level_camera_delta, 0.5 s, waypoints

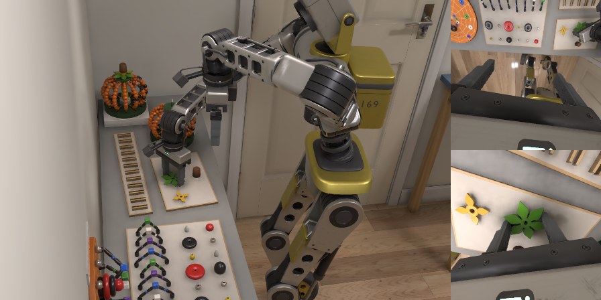R -106 1139 1378, 0 100 0, -73 0 69, 57. L 13 752 1106, 0 100 0, -2 0 100, 110. Base. Camera 1160, 3 60 80, 100 -5 0

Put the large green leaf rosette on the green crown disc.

R498441525500500500490 B500500500
